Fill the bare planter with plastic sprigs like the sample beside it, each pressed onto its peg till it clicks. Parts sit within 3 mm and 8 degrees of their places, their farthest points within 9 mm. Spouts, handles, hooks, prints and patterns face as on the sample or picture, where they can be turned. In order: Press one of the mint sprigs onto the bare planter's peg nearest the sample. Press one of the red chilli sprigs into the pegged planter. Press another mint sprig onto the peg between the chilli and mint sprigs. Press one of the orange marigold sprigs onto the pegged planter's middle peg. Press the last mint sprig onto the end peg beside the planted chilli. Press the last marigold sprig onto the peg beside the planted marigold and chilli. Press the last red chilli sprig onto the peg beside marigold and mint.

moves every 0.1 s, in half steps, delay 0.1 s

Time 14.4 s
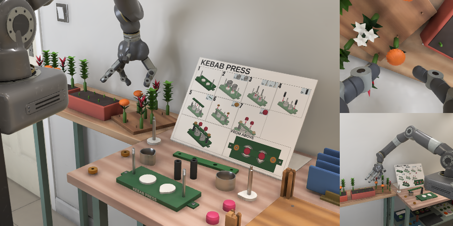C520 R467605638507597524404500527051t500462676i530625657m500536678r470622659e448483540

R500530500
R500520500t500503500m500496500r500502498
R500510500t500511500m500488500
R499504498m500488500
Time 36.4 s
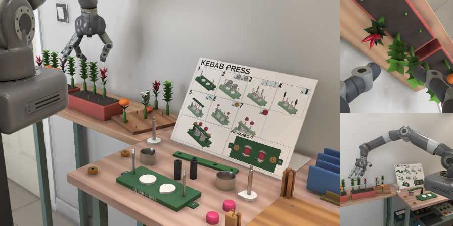C520 R423583657499596526400500494050t500462676i530612667m500535678r470616665e430482546

R548502424498518501500r500506495
R551520420500520500500i500503497
R551532420500520500500i500502498r500505496
R551538420497518499500i500503497r500505496
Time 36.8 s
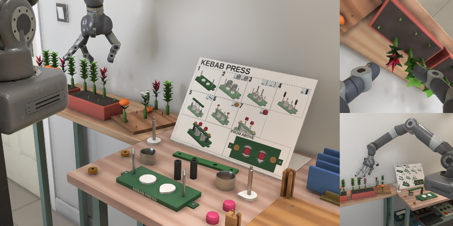C520 R433583641502596527400500508051t500462676i530622659m500536678r470619662e435468536

R549538421497518499500r500505496
R550540423500520500500r500504497
R548542424500518500500i500504496
R548542426497518499500
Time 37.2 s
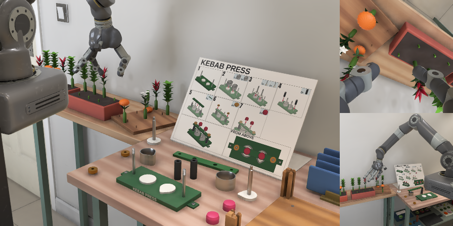C520 R444591623506596526403500523051t500462676i530622660m500536678r470623658e438461529

R539542436498516501500
R529540451500512500500
R519534468i500505496
R508524486497504499500
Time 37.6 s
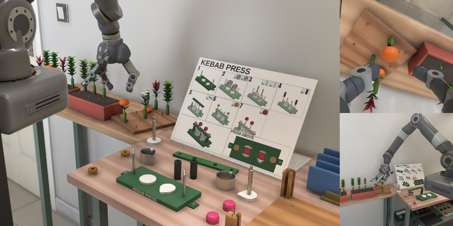C520 R453601609509596525406500534051t500462676i530622660m500536678r470624658e440460527

Ri500503497
R500502500500500500500
hold
hold
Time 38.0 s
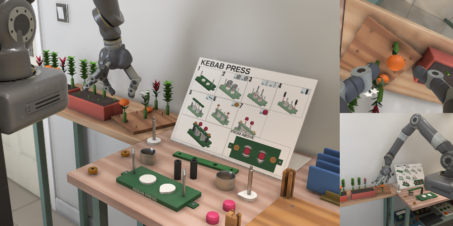C520 R454604607509597524407500536051t500462676i530625657m500536678r470624658e440461528

R501504506
R504510514
R507520519
R507528519
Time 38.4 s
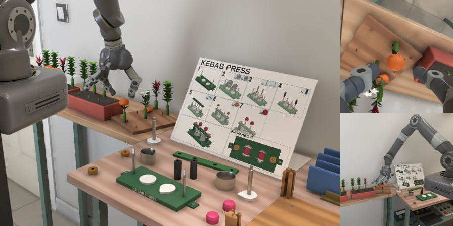C520 R455605609509597524407500536051t500462676i530625657m500536678r470624658e441462529

R505530513
R502528503
R500522500
R502514499t500505500m500495500
